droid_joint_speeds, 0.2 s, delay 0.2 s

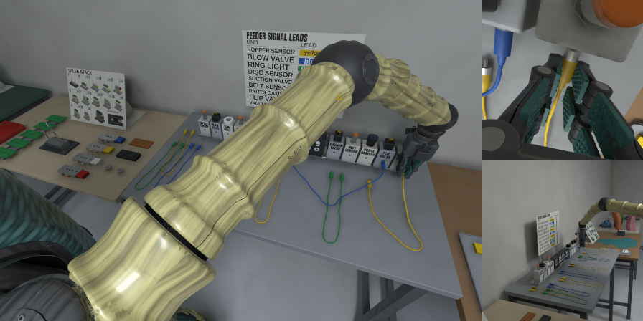R joints 103 19 -34 52 35 -58 -48, 851 -708 64, 0 1 -100, 2 -100 -1, 13. Torso joints 756. Base. Camera 114 -407 722, 64 30 -70, 37 -93 -7

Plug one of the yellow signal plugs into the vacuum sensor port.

[-0.05, 0.02, 0.01, -0.12, -0.01, -0.06, 0.05, 1.00, 0.000, 0.000, 0.000, 0.00]
